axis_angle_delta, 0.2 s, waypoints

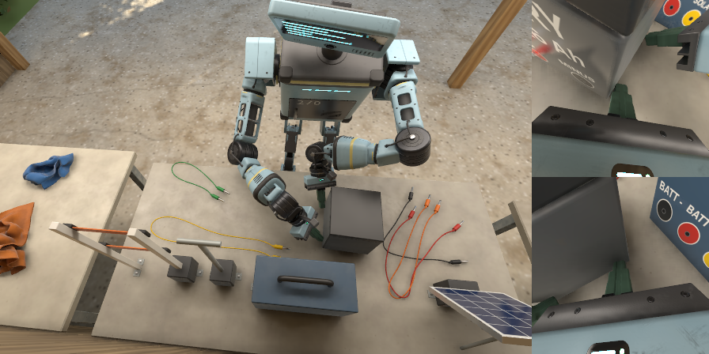R 617 6 41, 26 65 -72, 93 -36 1, 0. L 483 17 38, 69 18 -70, 28 -96 3, 0. Base. Camera 932 -138 997, -50 -7 -86, -9 100 -2

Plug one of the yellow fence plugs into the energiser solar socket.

right position: -0.1 1.6 -0.1; rotation: 0.94 -0.03 0.35 1.0; gripper: 0.0
left position: 0.5 1.5 0.1; rotation: 0.54 -0.30 0.78 2.7; gripper: 0.0
base: 0.0 0.0 0.0
